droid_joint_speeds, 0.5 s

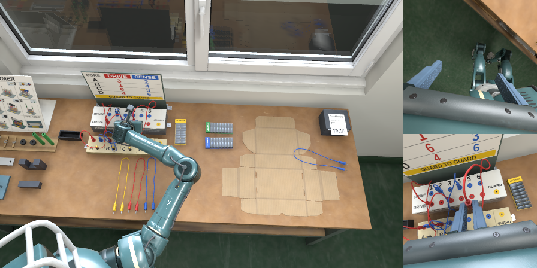R joints 106 50 -108 94 -118 68 -108, 616 -322 953, 59 -24 -77, -36 -93 1, 13. L joints 18 127 25 130 -34 96 -135, 225 271 1116, 0 0 -100, 0 -100 0, 110. Torso joints 314. Base. Camera -117 -360 2196, 42 -16 -89, -34 -94 1

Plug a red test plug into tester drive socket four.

[-0.30, -0.30, -0.12, -0.40, -0.41, -0.34, 0.34, 1.00, 0.00, 0.00, 0.00, 0.00, 0.00, 0.00, 0.00, 0.00, 0.000, 0.000, 0.000, 0.000]
